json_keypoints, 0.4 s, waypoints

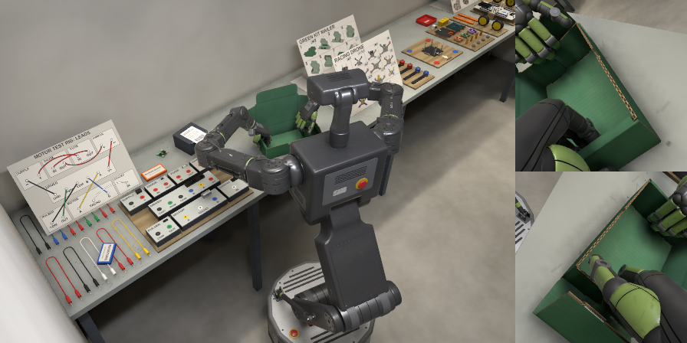R 496 -192 910, 3 -31 -95, -4 95 -31, 0, tips 64 95 80, 23 80 105, 5 84 111, -13 79 106, -32 69 91. L 502 66 875, 0 6 -100, 5 100 7, 4, tips 15 -37 123, 20 -56 124, 5 -57 122, -12 -57 120, -28 -59 109. Base. Camera -917 671 2212, 67 -27 -69, -41 -91 -3
{"right": {"points": [491.6, -155.1, 1024.1, 496.0, -201.9, 913.2, 495.3, -182.9, 907.0], "thumb": [64.0, 95.2, 80.0], "index": [23.1, 80.3, 105.0], "middle": [5.0, 83.9, 110.9], "ring": [-13.4, 78.9, 105.8], "little": [-31.6, 68.7, 91.2]}, "left": {"points": [502.2, 58.7, 994.6, 503.0, 78.6, 875.6, 501.9, 54.4, 874.0], "thumb": [14.7, -36.8, 122.7], "index": [19.6, -55.5, 123.5], "middle": [4.6, -56.7, 122.3], "ring": [-11.7, -57.0, 120.1], "little": [-27.5, -59.2, 108.5]}, "base": [0.0, 0.0, 0.000]}

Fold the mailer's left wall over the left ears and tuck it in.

{"right": {"points": [493.7, -156.1, 1004.4, 494.7, -208.8, 896.1, 493.9, -190.2, 888.9], "index": [25.8, 83.7, 107.0], "middle": [5.0, 84.6, 110.8], "ring": [-17.2, 84.6, 109.8], "little": [-31.6, 68.6, 91.2]}, "left": {"points": [504.2, 65.8, 996.3, 504.7, 79.2, 876.2, 503.4, 52.2, 876.3], "thumb": [14.7, -35.4, 122.7], "index": [19.1, -57.7, 123.6], "middle": [4.6, -58.8, 122.3], "ring": [-11.7, -59.0, 120.1], "little": [-27.5, -61.2, 108.5]}}
